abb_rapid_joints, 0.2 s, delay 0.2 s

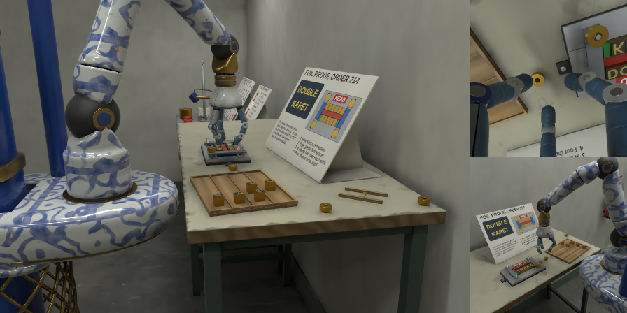R joints -34 15 4 115 -1 50 -5, 372 240 89, -1 0 -100, 73 69 0, 42, tips 0 -29 146, 25 14 146, -26 14 147. Torso joints 506. Base. Camera 236 -938 359, 13 96 -26, 99 -14 -2
MoveAbsJ [-33.6,15.3,4.2,114.9,-1.0,49.9,-5.0], vmax, fine, tool0;
g_MoveTo 42.0;
Set_thumb [0.0,-28.8,146.2];
Set_index [24.9,14.4,146.3];
Set_middle [-25.7,14.3,146.6];
Set_torso [505.9];
Set_base [0.0,0.0,0.0];

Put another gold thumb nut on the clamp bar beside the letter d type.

MoveAbsJ [-26.4,18.6,8.3,117.8,-4.0,44.1,-37.4], vmax, fine, tool0;
g_MoveTo 42.5;
Set_thumb [0.0,-28.9,146.2];
Set_index [24.3,14.0,146.0];
Set_middle [-25.6,14.2,146.6];
Set_base [-0.1,0.1,0.0];
